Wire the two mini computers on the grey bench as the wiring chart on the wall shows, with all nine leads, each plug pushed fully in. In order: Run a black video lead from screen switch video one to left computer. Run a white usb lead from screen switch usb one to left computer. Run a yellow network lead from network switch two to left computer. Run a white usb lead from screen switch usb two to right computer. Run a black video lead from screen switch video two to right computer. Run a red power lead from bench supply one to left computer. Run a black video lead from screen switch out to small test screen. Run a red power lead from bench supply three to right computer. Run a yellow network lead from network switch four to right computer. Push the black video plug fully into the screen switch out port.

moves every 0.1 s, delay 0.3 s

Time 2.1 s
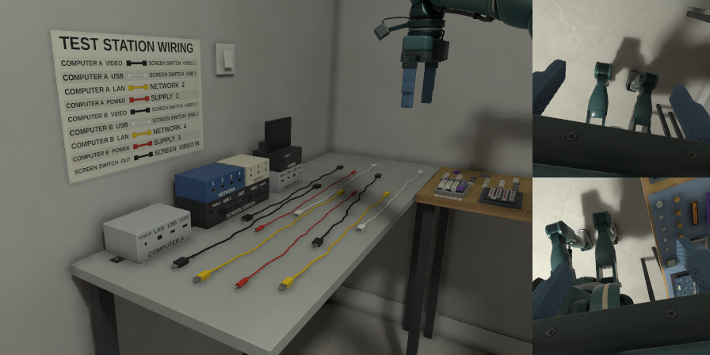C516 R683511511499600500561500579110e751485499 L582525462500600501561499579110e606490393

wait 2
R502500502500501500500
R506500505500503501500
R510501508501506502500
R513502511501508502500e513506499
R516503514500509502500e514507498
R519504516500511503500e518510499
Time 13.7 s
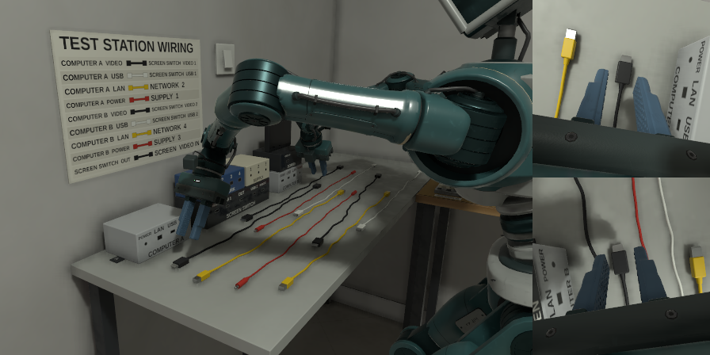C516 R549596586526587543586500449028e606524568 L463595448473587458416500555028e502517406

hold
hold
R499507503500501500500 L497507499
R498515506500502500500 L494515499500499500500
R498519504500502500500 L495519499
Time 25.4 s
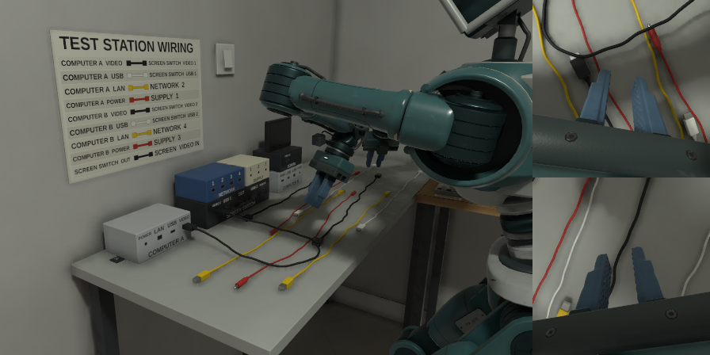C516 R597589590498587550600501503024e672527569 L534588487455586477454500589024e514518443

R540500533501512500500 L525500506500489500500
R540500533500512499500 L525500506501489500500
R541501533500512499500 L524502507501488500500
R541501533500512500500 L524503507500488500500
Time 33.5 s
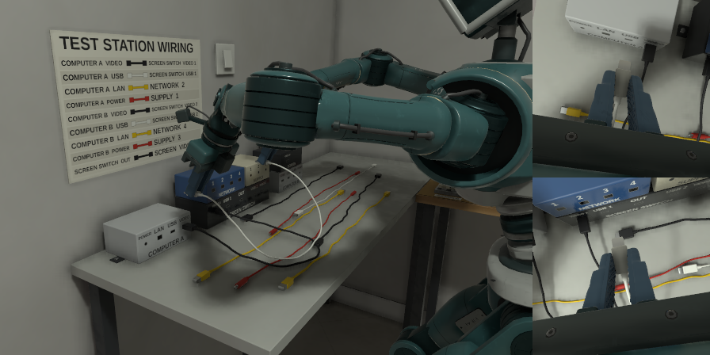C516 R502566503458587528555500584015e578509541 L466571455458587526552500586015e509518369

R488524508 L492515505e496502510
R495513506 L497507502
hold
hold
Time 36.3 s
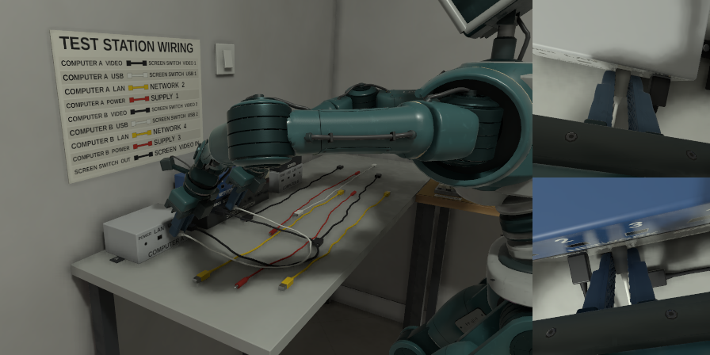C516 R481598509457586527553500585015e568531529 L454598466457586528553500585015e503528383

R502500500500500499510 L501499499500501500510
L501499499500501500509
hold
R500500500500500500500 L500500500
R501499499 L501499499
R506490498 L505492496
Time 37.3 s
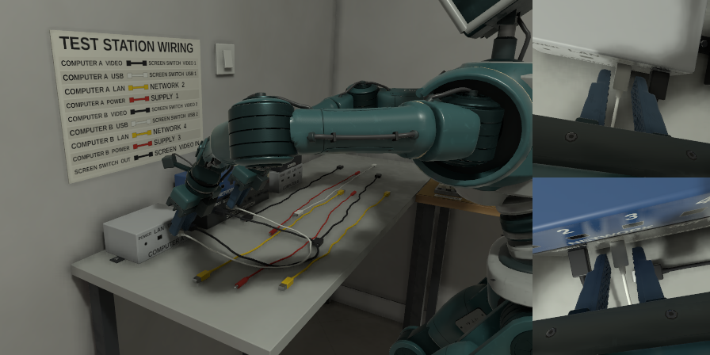C516 R483595508457586527553500585025e569529530 L455595464457586528554500584024e503527381

R530494519500516499500 L509493491499484500500
R529499521500518499500 L509494491500484499500
R529501522500518500500 L509496490500484499500
R529501522500518500500 L509497489500484500500
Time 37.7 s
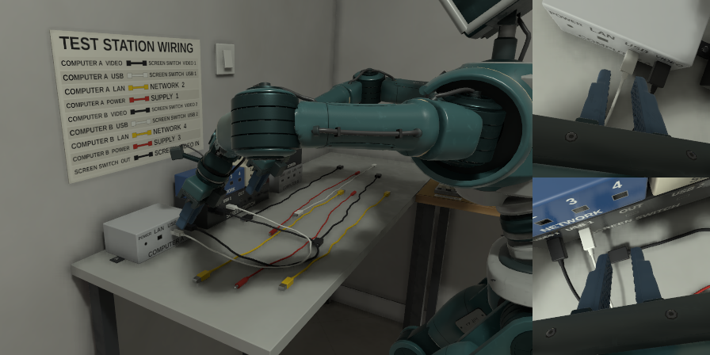C516 R497588513460586532563500578022e575522540 L460590460452586519536499593024e504524379

R528501522500518499500 L509497489500484500500
R529501522500518499500e511494512 L508498489499484500500
R529501522500518499500 L509499489499484500500
R528501522500517500500 L509500488500484500500
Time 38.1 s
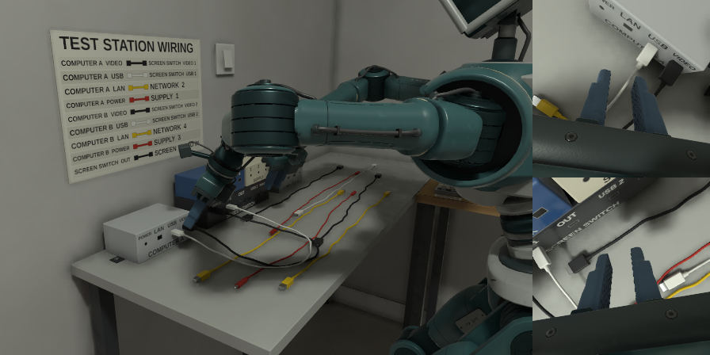C516 R508588521469586540580501560022e580520546 L463588456449586509515499599024e504523380

R528501521500517500500 L509501488500484499500
R529501521500518499500 L509501489500484499500
R529501522500518499500 L508501489500484500500
R528501522501517500500 L508502488499484500500
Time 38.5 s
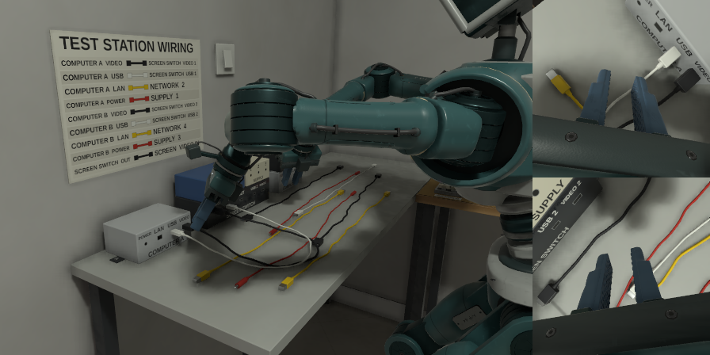C516 R521588531481586547593501537022e585518552 L467588451449586496490499599024e504523381

R528501521500517500500 L508502488499484500500
R529500522500518499500 L507503488500483500500
R529500522500518499500 L507503488500483500500
R528501521500517500500 L507504488500484500500e499500504
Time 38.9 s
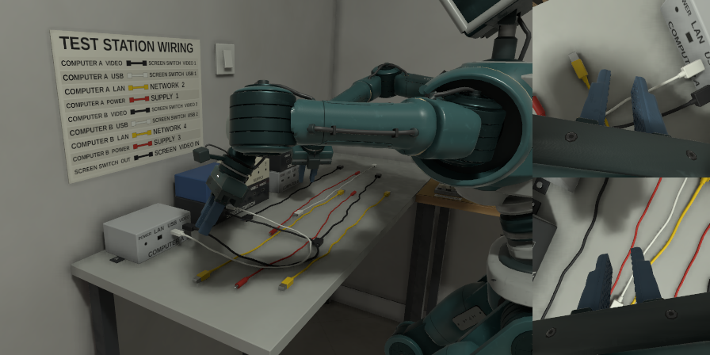C516 R535589542496586550600501507022e592518558 L471589445453586482463500593024e503523382

R528501522500517500500 L506505488500484500500e500500502
R528503522500517499500e520503511 L505507488500484500500e500502502
R527505522500517499500 L504507488500484499500
R525508522501517500500 L502508489500484500500
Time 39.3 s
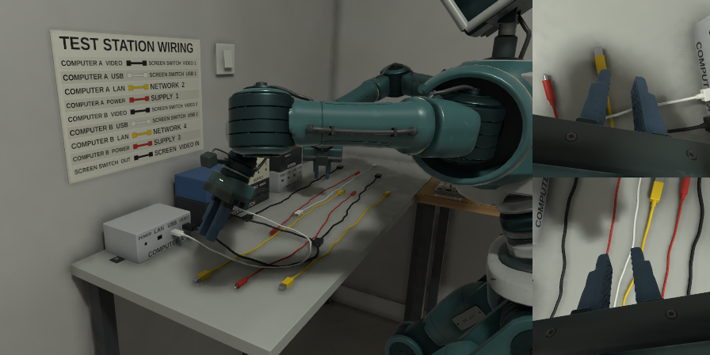C516 R548588551509587549598501480022e600518564 L474590440459586471441499580024e503524383

R524514521500516500500 L501511490499485500500
R517516517500510500500 L498511492500490500500
R511516512 L498510493500495500500
R505510506 L498507495
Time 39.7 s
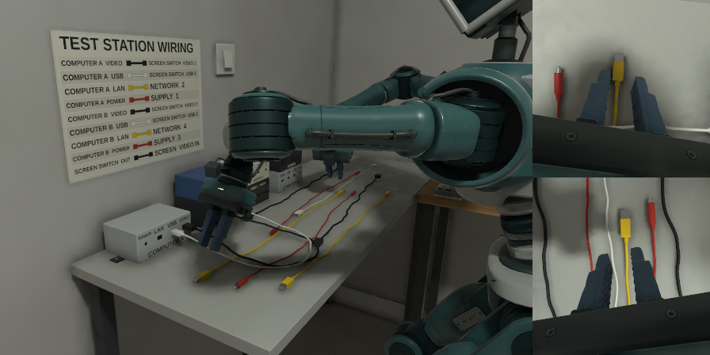C516 R560592561522587545589500455022e610520569 L476594435468586461422500563024e503526384

R501503502
L500500500500500500500
hold
R500501501 L500501500
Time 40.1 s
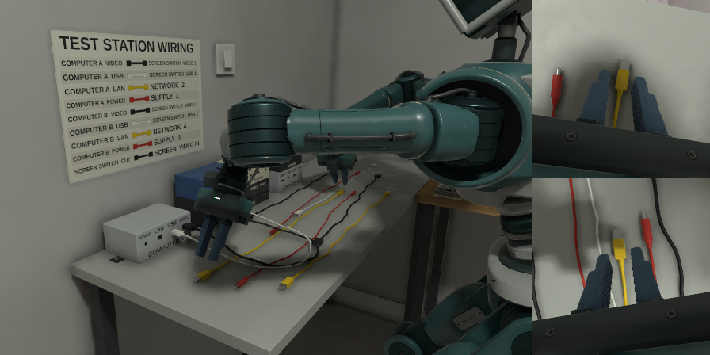C516 R564597565525587544587500450022e614523571 L475597432471586459418500557024e503528384

R502507505500503500500 L498507500500499500500
R503514509500505500500 L496515499500498500500
R503518508500505500500 L496518499500498500500
R502519505500504500500 L498517500
R501515502 L499514500
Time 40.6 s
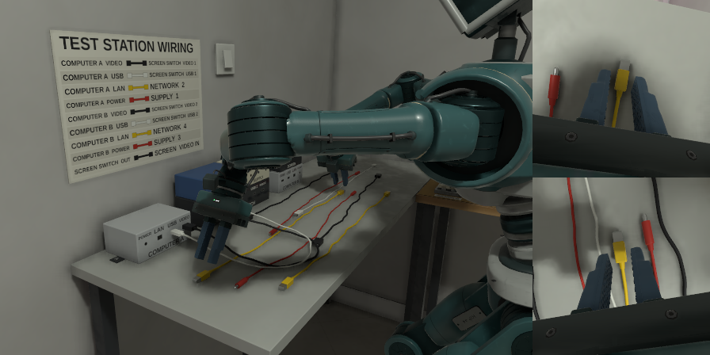C516 R565599567526587543585500448022e614524571 L474600432472586459417500556024e503528384

R500511500 L499510500
hold
hold
hold
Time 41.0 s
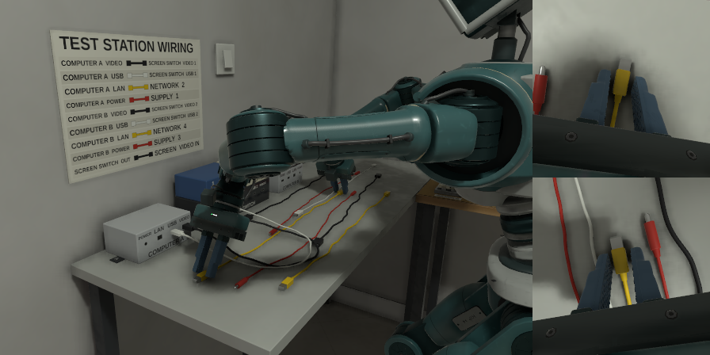C516 R565607569528586542583500444022e614528571 L473607432472586458417500555024e502532386

R500501500499500500478 L501501500500500499476
hold
hold
hold
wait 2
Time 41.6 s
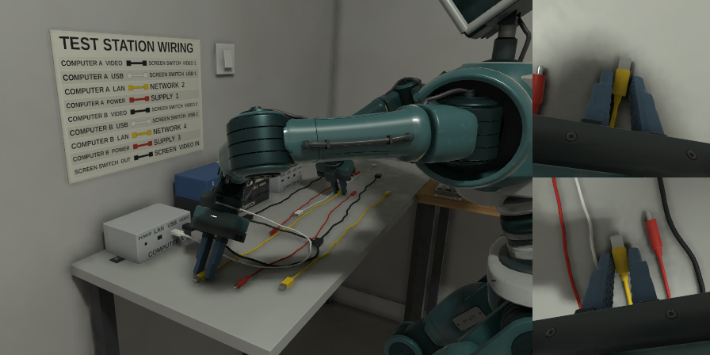C516 R565607569528587541583500444014e614528571 L473607432472587458417500555015e502532386

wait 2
R502492498 L502491499
R505481497 L505480497
R511473492500499500500 L513472493
R519471487 L523469488
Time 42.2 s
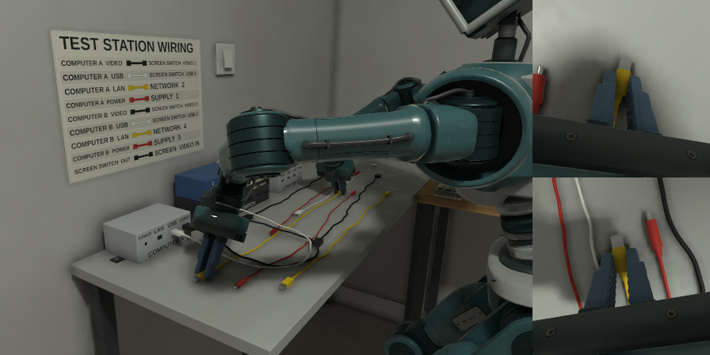C516 R565607569528587541583500444013e614528571 L473607432472587458417500555013e502532386

R523471484501499500500e518484504 L528471485
R526474482500499500500e519484503 L531474483
R529479480500498499500e519490503 L534479481
R531482479500498499500e518493502 L536484480500500500500
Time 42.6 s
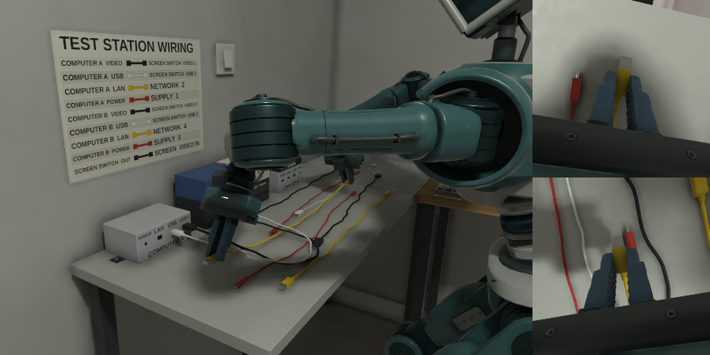C516 R571595565527587542584500445013e619524573 L481594428472587459417500555013e504528380

R531485479e516495501 L537487480
R532487478500499499500 L538488479
R532488478500498499500 L537488479499500499500
R527488477500497500500e506490498 L534488481499502499500
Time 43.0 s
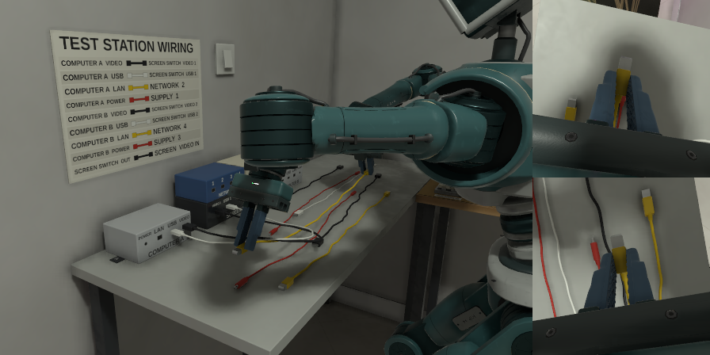C516 R584586555525587543585501448013e628518574 L496586420472587459417499556013e508524370

R503488473500491500500e481480494 L515485493500507500500
R478488470500485499500e455474487 L494482506500513500500
R466488469500483499500e448472481 L484481511499516499500
R465488469499483500500e454477479 L483481512500517500500
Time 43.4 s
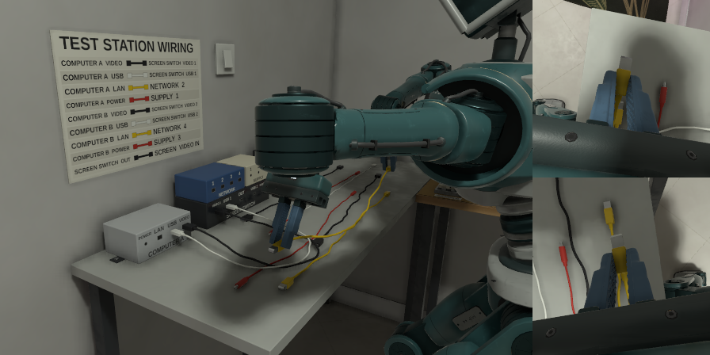C516 R596581546524587544587501450013e634516574 L510581412471587459418500557013e512524361

R466488469499483500500 L483482513500517500500
R465488468499482500500 L482483514500517500500
R465488468499482500500 L480486514500517500500
R466488469500482500500 L479489514501517500500
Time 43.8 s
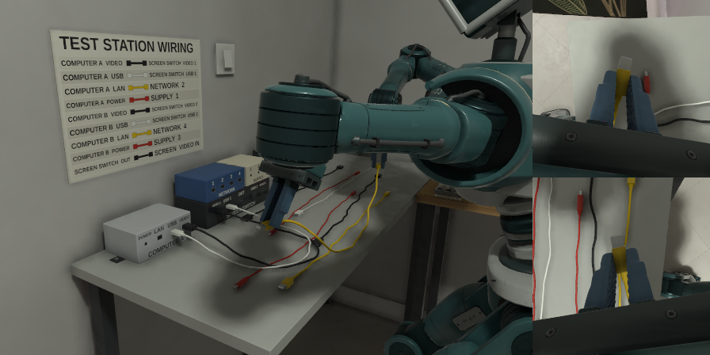C516 R584576533514586549596500473013e613504567 L506573416463587467433500574013e513521360

R466488469500483501500 L478492515501517500500e502496499
R466488469500483501500 L477495516500517501500e501495498
R466488469500482500500 L477499516500517500500
R465488469499482500500 L477501516500517500500
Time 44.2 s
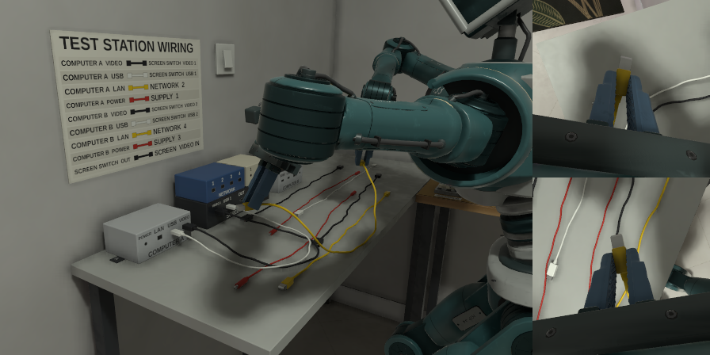C516 R567569517499586550600499503013e597500557 L496566423455587479458500591013e514519359

R463489471499482501500e483495477 L478505515500517500500
R461492475500482501500e485496479 L478507515501517500500
R458495480500483500500 L478509514501517500500
R455498484499483500500 L478511514500517500500
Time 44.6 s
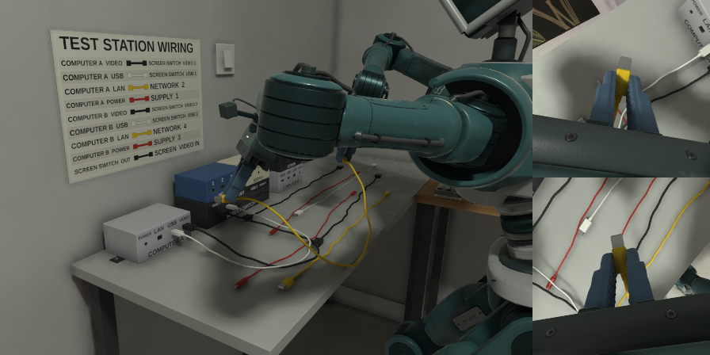C516 R551564503485587548595500530013e587498546 L486565430451587491483501598013e514518360

R453501490499482501500 L478511514500517500500
R453504496500482501500 L479512513501517500500
R453506501500482501500 L479512513501517500500
R453508504500482500500 L479513513500517500500
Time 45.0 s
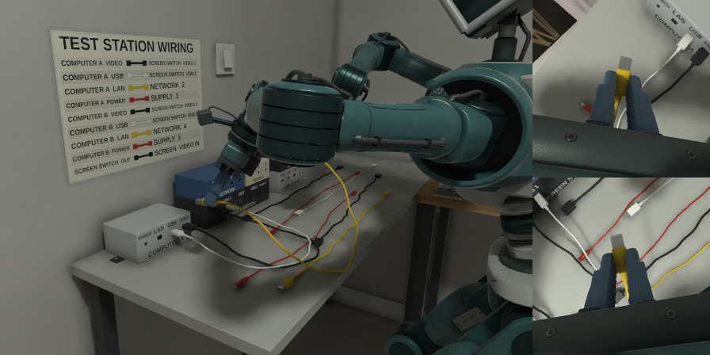C516 R532562495473587542584500554013e580498538 L476570436450587504509501600013e514520360

R453510508500482500500 L480513514500517500500
R453511510500483501500 L480514513501516500500
R453511513499488501500 L478516514501515500500
R456512515499493501500 L477518514500512500500
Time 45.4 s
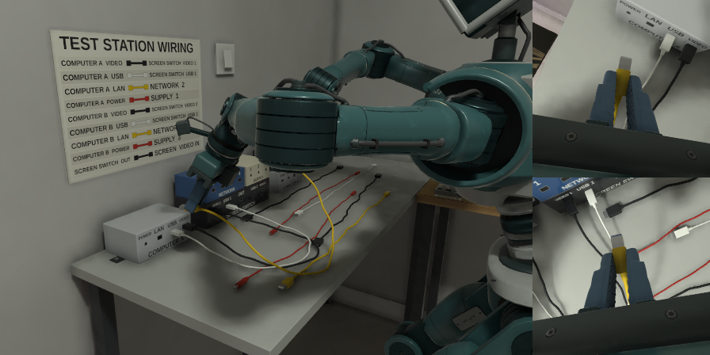C516 R511565495463587533566499575013e577503536 L466575442453587517534500594013e513522360

R466511515500497501500 L481517512500507501500
R478508512 L486513509
R489504507 L492507505e496497509
Le498498504
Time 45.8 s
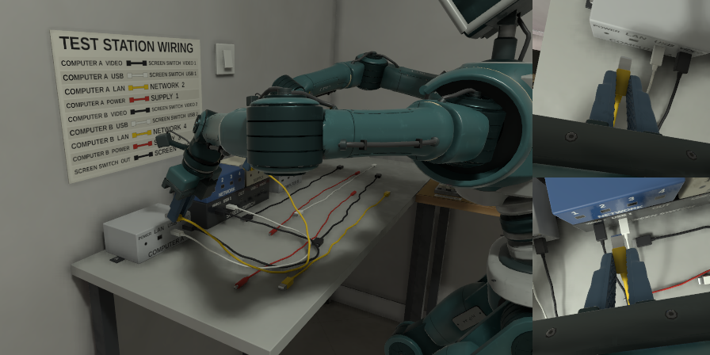C516 R491570501458587526553500585013e573511533 L456583448458587526552500585013e510525365

hold
hold
hold
hold
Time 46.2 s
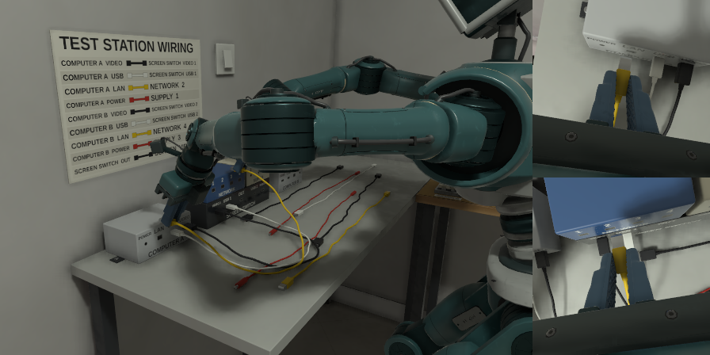C516 R487571503457586527553500585013e571514531 L453585450457586527553500585013e508525368

R498509498 L502510502
R496520496 L503520505
R495525495 L502524506
R495523496499500500500 L501523506
